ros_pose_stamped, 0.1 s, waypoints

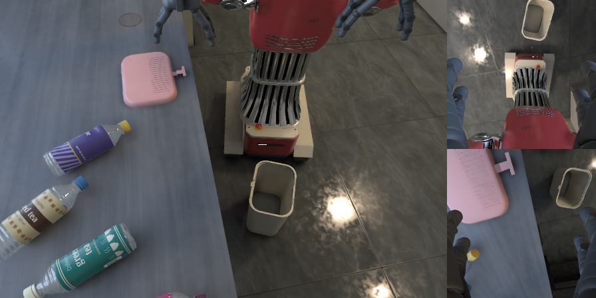R 481 -368 959, 0 0 -100, 0 100 0, 126, tips 18 -74 147, 18 74 147, -18 74 147, -18 -74 147. L 537 86 1045, 0 0 -100, 0 -100 0, 126, tips 18 74 147, 18 -74 147, -18 -74 147, -18 74 147. Camera 1195 -260 1479, -56 1 -83, -3 100 3
right_pose: {position: {x: 0.4809, y: -0.3684, z: 0.9587}, orientation: {x: 0.000, y: -1.000, z: 0.000, w: 0.001}}
right_gripper: {position: 0.1261}
right_thumb: {thumb_x: 0.0184, thumb_y: -0.0738, thumb_z: 0.1467}
right_index: {index_x: 0.0184, index_y: 0.0736, index_z: 0.1467}
right_middle: {middle_x: -0.0184, middle_y: 0.0736, middle_z: 0.1467}
right_ring: {ring_x: -0.0184, ring_y: -0.0736, ring_z: 0.1467}
left_pose: {position: {x: 0.5370, y: 0.0860, z: 1.0447}, orientation: {x: 1.000, y: 0.000, z: -0.001, w: 0.000}}
left_gripper: {position: 0.1261}
left_thumb: {thumb_x: 0.0184, thumb_y: 0.0740, thumb_z: 0.1466}
left_index: {index_x: 0.0184, index_y: -0.0740, index_z: 0.1466}
left_middle: {middle_x: -0.0184, middle_y: -0.0741, middle_z: 0.1465}
left_ring: {ring_x: -0.0184, ring_y: 0.0741, ring_z: 0.1465}

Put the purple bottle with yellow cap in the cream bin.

right_pose: {position: {x: 0.5109, y: -0.3675, z: 0.9387}, orientation: {x: 0.000, y: -1.000, z: 0.000, w: 0.001}}
right_gripper: {position: 0.1136}
right_thumb: {thumb_x: 0.0184, thumb_y: -0.0631, thumb_z: 0.1467}
right_index: {index_x: 0.0184, index_y: 0.0630, index_z: 0.1468}
right_middle: {middle_x: -0.0184, middle_y: 0.0630, middle_z: 0.1468}
right_ring: {ring_x: -0.0184, ring_y: -0.0629, ring_z: 0.1468}
left_pose: {position: {x: 0.5371, y: 0.0859, z: 1.0446}, orientation: {x: 1.000, y: 0.000, z: 0.000, w: 0.000}}
